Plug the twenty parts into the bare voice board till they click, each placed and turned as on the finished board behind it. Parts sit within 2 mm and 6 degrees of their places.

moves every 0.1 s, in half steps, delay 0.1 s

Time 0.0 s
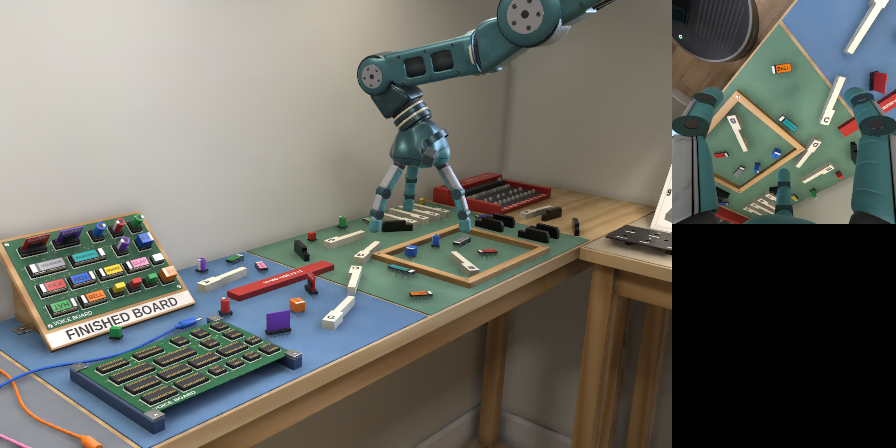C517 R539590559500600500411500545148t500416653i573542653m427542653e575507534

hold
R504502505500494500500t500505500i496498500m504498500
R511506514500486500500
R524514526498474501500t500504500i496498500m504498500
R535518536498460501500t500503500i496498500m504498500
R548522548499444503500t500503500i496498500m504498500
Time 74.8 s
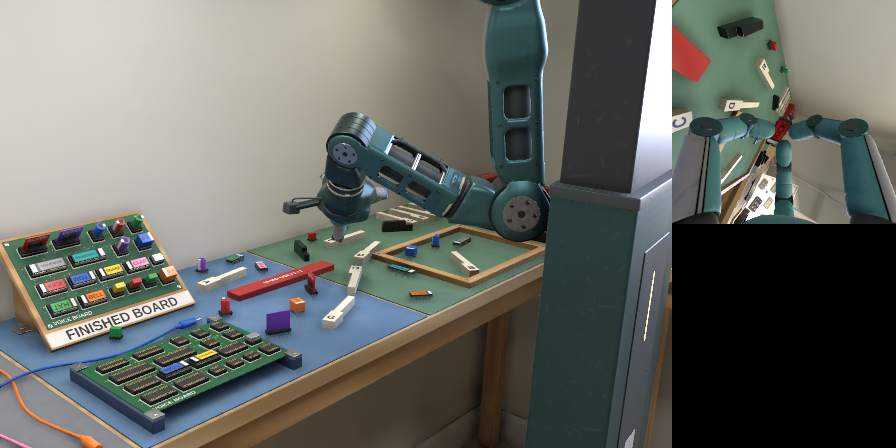C517 R509590579502534594517407533017t500479636i513507636m487507636e574576528

R427488447521424460500i500498500m500498500
R428490441521426460500i500498500m500498500
R427494437522428459500i500498499m500498499
R429498433523428461500i500498499m500498499
R429500426525428462500i500498499m500498499
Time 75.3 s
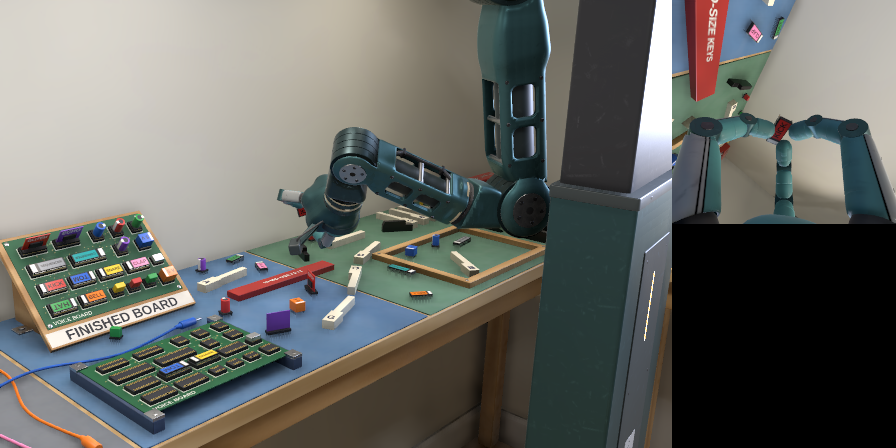C517 R489588563451524584467406508017t500479636i513508636m487507636e573576532

R431502422525430462500i500498499m499498499
R435506416526432461500i500498499m499498499
R437508412529434462500i500498500m500498500
R439510409529434462500i500498500m500498500
R440512407529436462500i500498500m500498500
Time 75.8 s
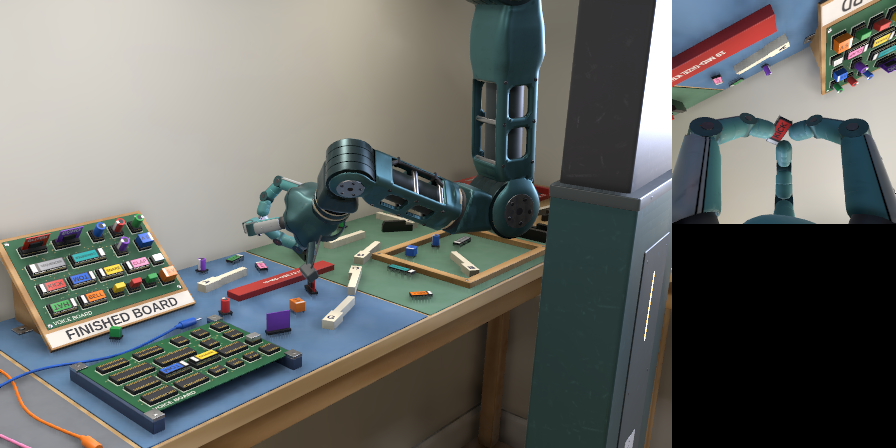C517 R473589542421530553447423465017t500479636i513508636m487507636e568576532

R444514405531436461500i500498499m500498499
R447516403532438462500i500498499m500498499
R450518400533438461500i500498499m500498499
R452518399535438460500i500498499m500498499
R453518401535438460500i500498499m500498499
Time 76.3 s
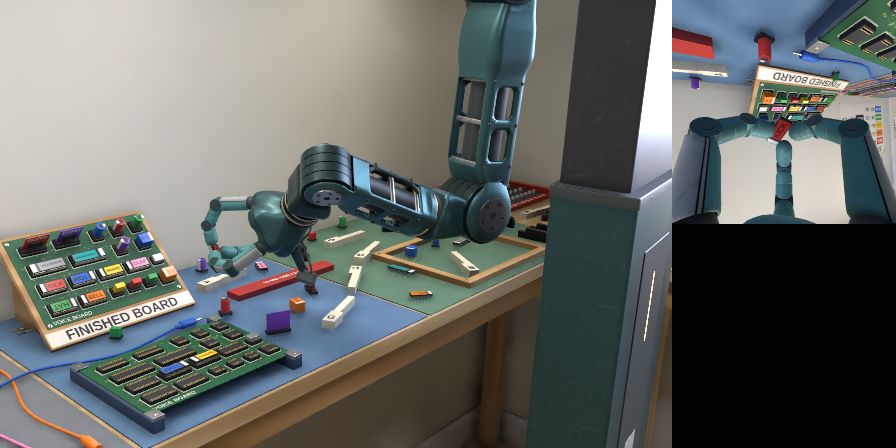C517 R459594516415549518459457420017t500479636i513508636m487507636e556577526

R456518401536440457500i500498500m500498500
R456518401537440456500i500498500m500498500
R457516400537438456500i500498500m500498500
R463516401536438454500i500498499m500498499
R469516402535438453500i500498499m500498499
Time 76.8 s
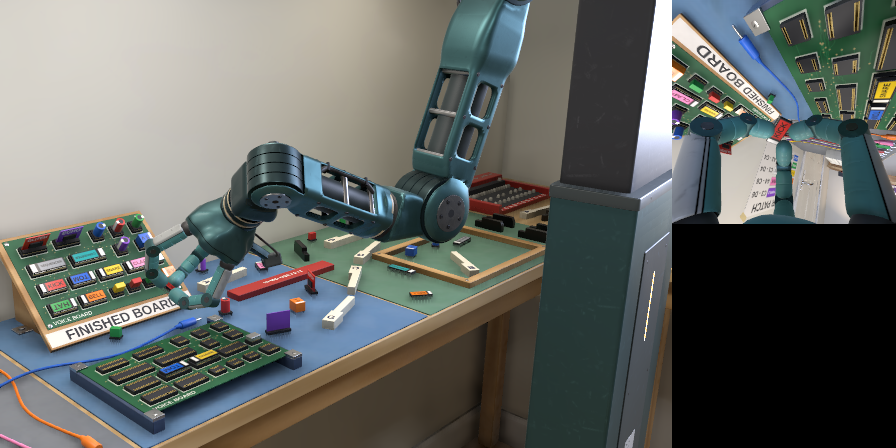C517 R447599487439579496506499400017t500479636i513508636m487507636e534571510

R474520403534438451500i500498499m500498499
R484524403530438449500i500498499m500498499
R499528407526438447500i500498499m500498499
R514532413520442446500i500498499m500498499
R522530432513456456500i499498499m500498499
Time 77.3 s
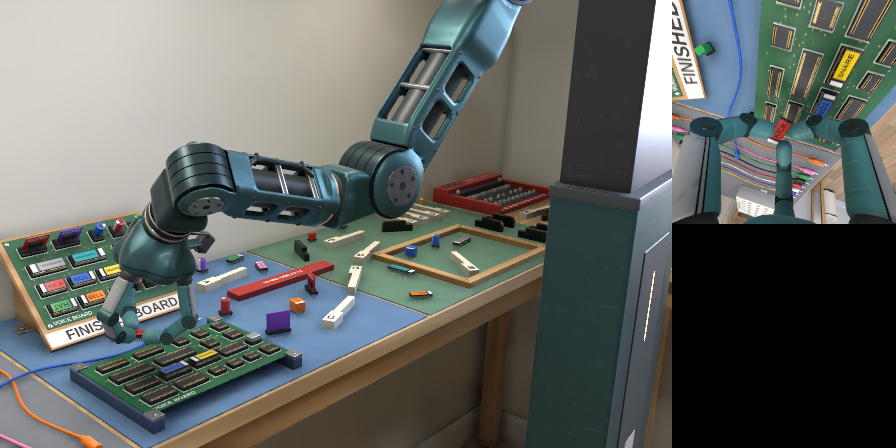C517 R446607463484599498559508420017t500479636i513508636m487507636e516556492

R524524455508470470500i499498500m500498500
R518522477503484483500i500498500m500498500
R510520490501492492500i500498499m500498500
R503512498i500498499m500498500
R500506500i499498499m500498499
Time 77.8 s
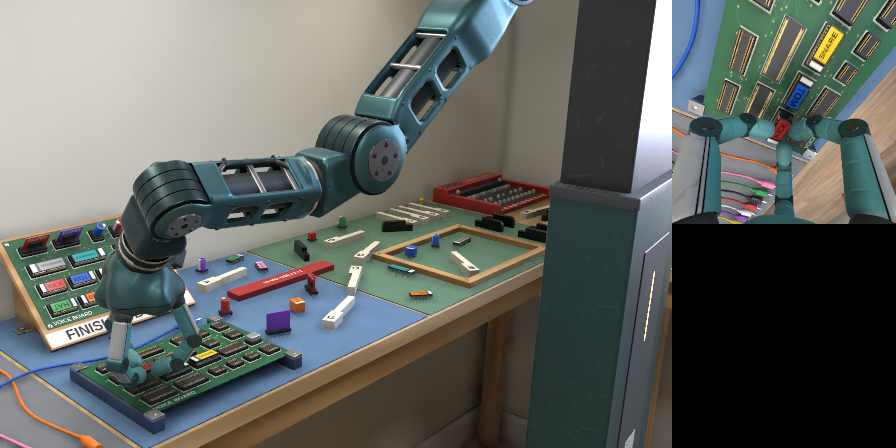C517 R450612456500600501571500430017t500479636i513508636m487507636e512549487

Ri499498499m500498499
Ri500498499m500498499
Ri500498499m500498499
Ri499498499m500498499
Ri499498499m500498499
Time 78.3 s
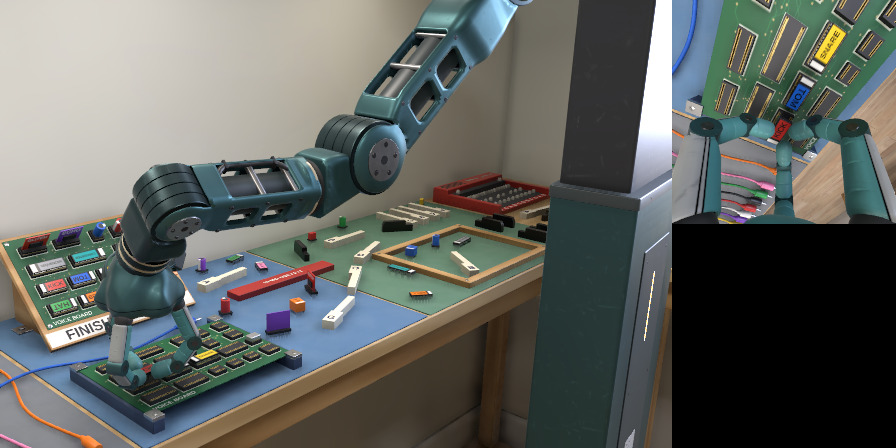C517 R450612457500600500571500430017t500479636i513508636m487507636e512549487

Ri499498499m500498499
Ri499498499m500498499
Ri499498499m500498499
Ri499498499m500498500
R500504500495498504500i499498499m500498500
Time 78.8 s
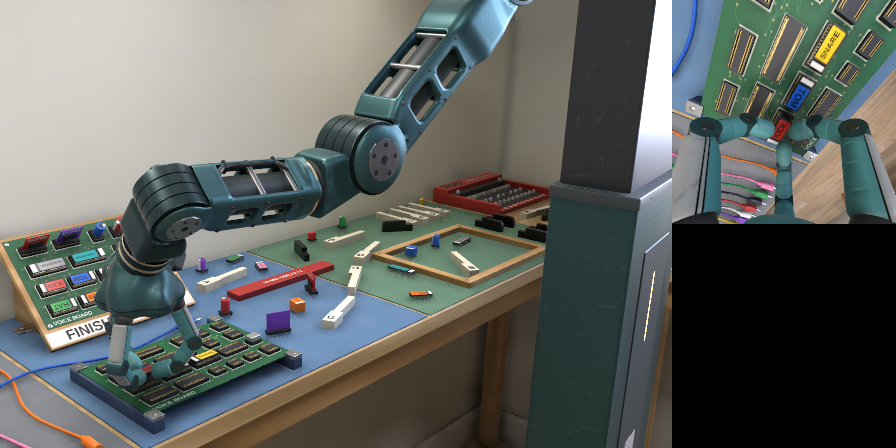C517 R450612457500600500571500430017t500479636i513508636m487507636e512549487

R501508502492496506500i499498499m500498500
R501510502i499498499m500498499
R500508497497498502500i499498499m500498499
R499506496i499498499m500498499
Ri499498499m500498499
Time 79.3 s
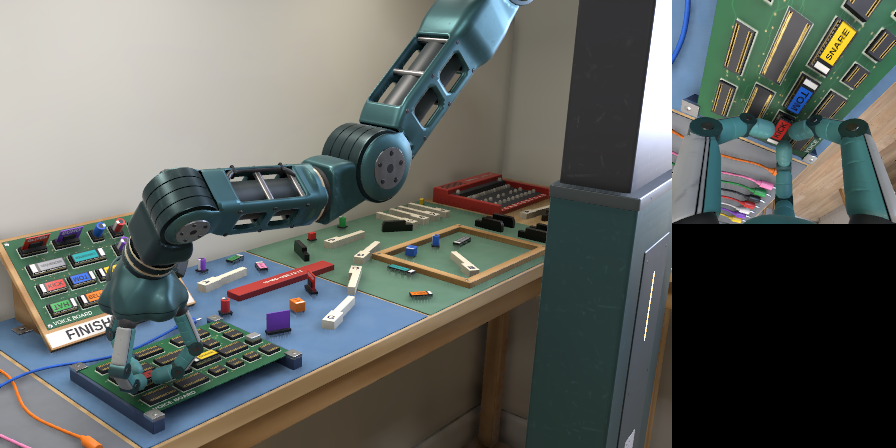C517 R450614456497600496573500431017t500479636i513508636m487507636e514553489

R500502500i499498499m500498499
Ri499498499m500498500
Ri499498499m500498500
Ri499498499m500498500
Rt500503498i500498499m500498499
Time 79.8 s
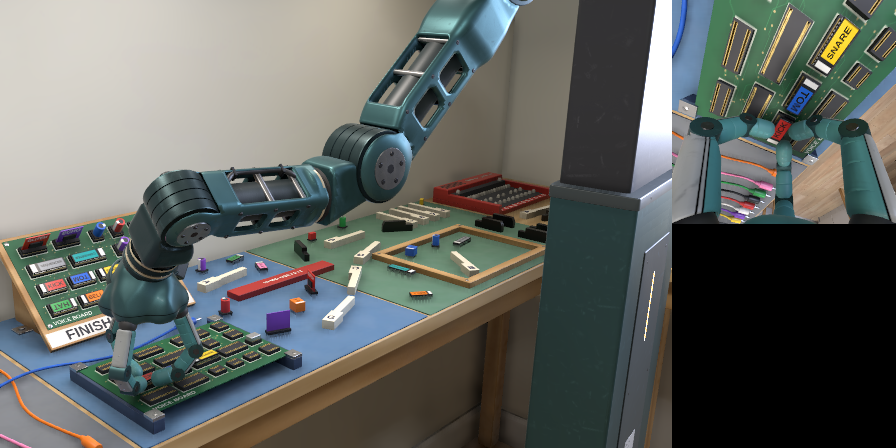C517 R450614456497600496573500431017t500479636i513508636m487507636e514553489

Rt500501500i500499500m500499500
Rt500499500i501500500m499500500
Rt500498500i501501500m499501500
Rt500498500i502501500m498501500
Rt500497500i503502500m497502500
Ri505503500m495503500
Rt500500499m495503501
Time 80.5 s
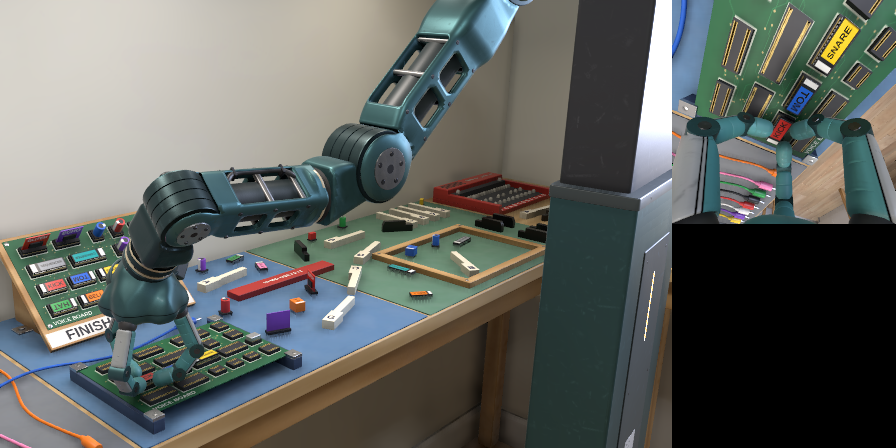C517 R450615456497600496573500431022t500477636i515509636m486508636e514553489

Rt500501500i503502500
hold
R500498500
R500492500
R500488500
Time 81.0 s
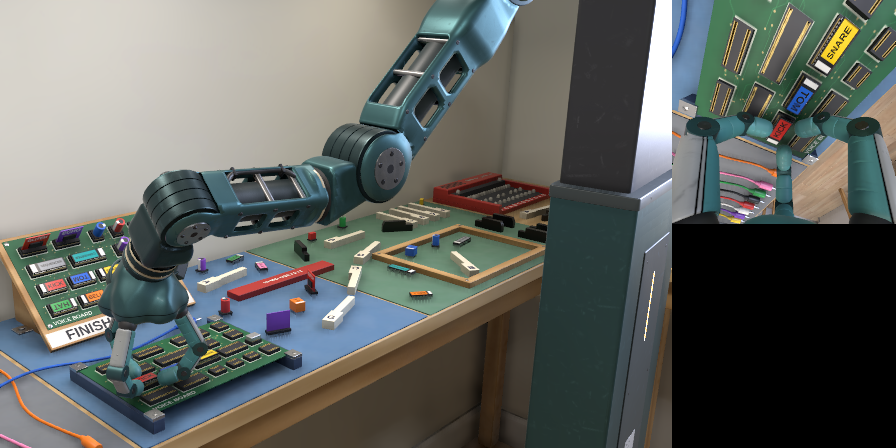C517 R450614456497600496573500431029t500477636i519511636m481511637e514553489

R500490500
hold
hold
hold
R498500501502500499500t500506500i496498500m504497500
R498500504503500498500
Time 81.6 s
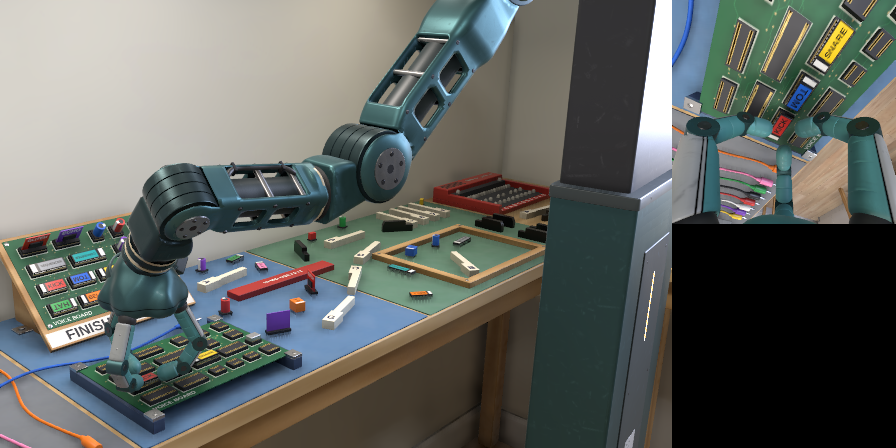C517 R450613456497600497573500431027t500478637i519511636m481511637e514552489

R498500504503500498500t500505500i496498500m505497500
R497502502503500498500t500504500i496498500m505497500
R497502502503500498500t500503500i496498500m505497500
R497502502503500498500t500504500i496498500m505497500
R497502502t500504500i496497500m505497500
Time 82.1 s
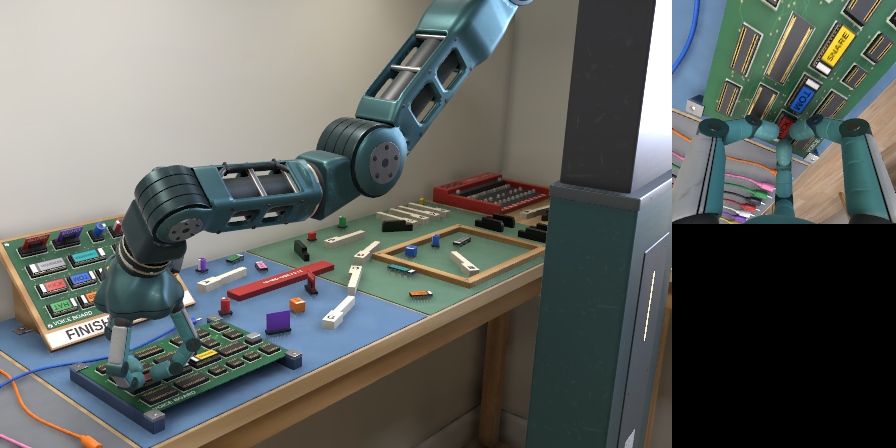C517 R449613457499600500573500431011t500486637i513507636m489506637e512550488

R498506501t500504500i496497500m505497500
R504514502t500505500i496497500m505497500
R507522503t500505500i496498500m504498500
R509532506500500497500t500504500i496498500
R511538505t500504500i496498500
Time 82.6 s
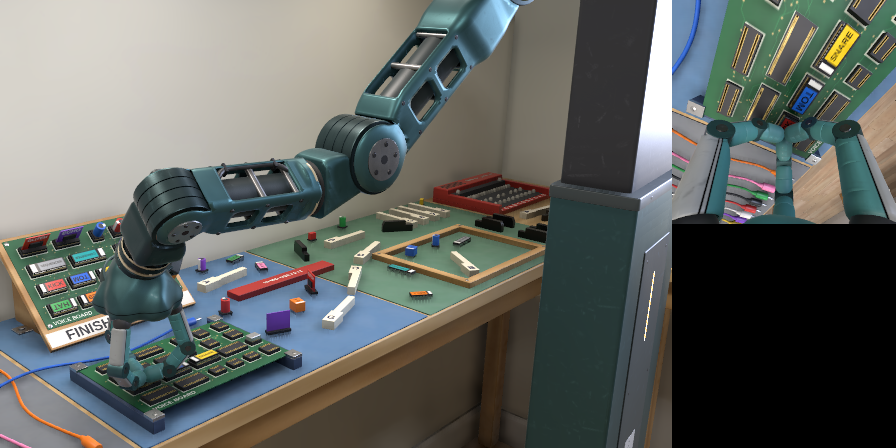C517 R449614457498600499572501431000t500491636i508505636m494504636e512550488

R512542506
R512540506t500501499i498499499m503498498
R506522505t500504497i493496496m507496495
R502502503t500508495i489494492m512493491
R501496502t500508495i489493492m512493491
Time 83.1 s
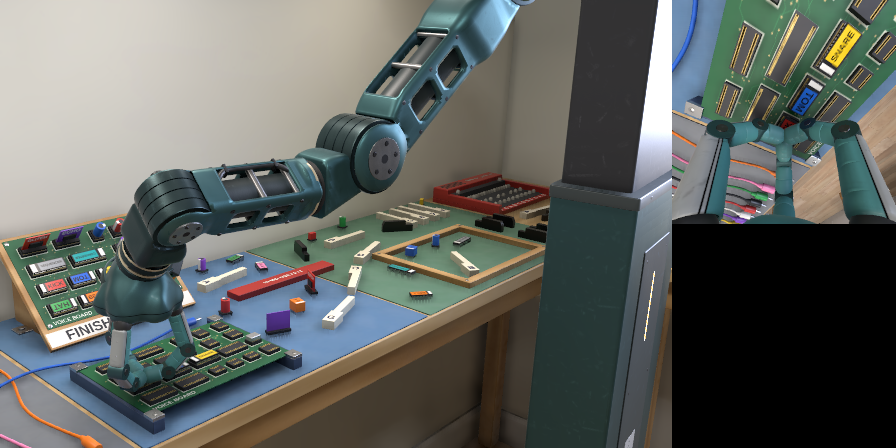C517 R449614457500600500573500431000t500492635i506504635m494503635e512550488

hold
Rt500508494
hold
R500498500
R499496498t500500497i496498495m504498495
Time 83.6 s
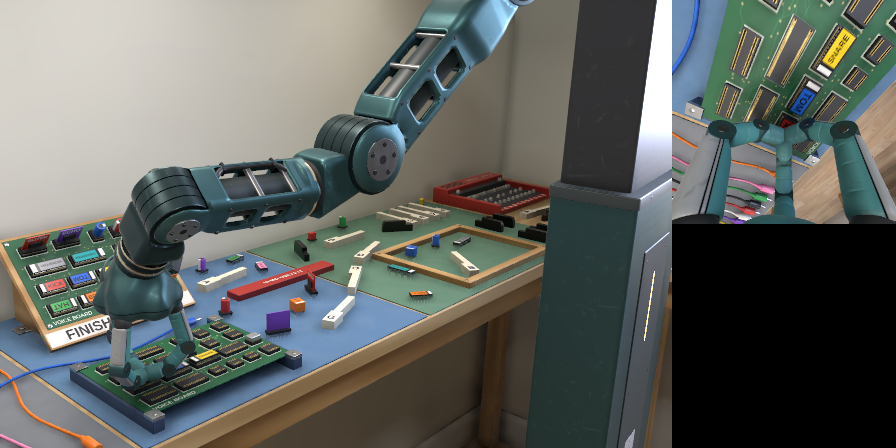C517 R449613457500600500573500431000t500493635i506504635m494503635e512550488

R500490500t500487501i510506500m490506500
R501482509t500477503i519511502m480512502
R504476519t500479503i519511503m480512502
R508470541
R512470565
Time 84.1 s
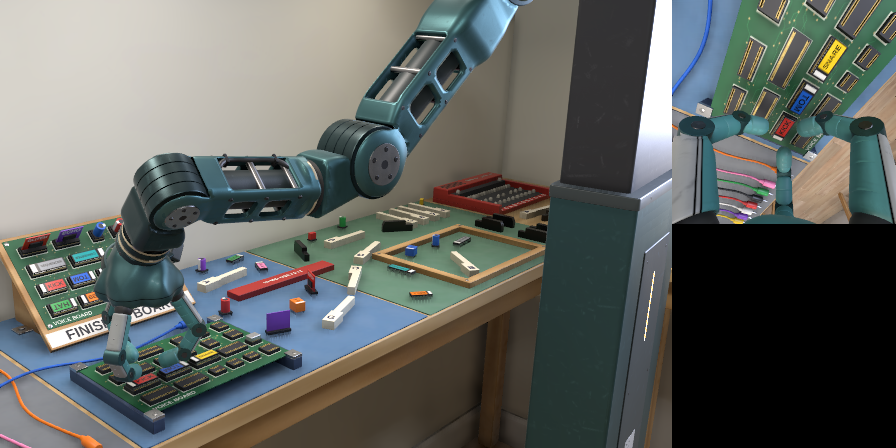C517 R450608461500600500573500431043t500469637i525514636m475515636e513553491

R519476595
R523484617t500500499
R525492627500498500500
R525496630
R525500630502498499500
